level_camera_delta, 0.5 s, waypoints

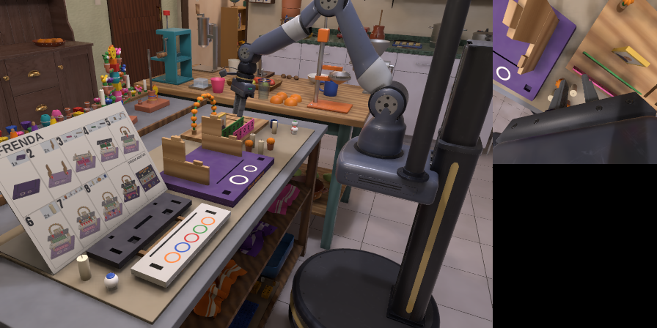R -16 442 1359, -17 98 -8, -45 0 90, 29. Base. Camera 595, 2 44 90, 100 -4 0

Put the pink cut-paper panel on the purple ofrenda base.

R528536575512438487500 B500500500
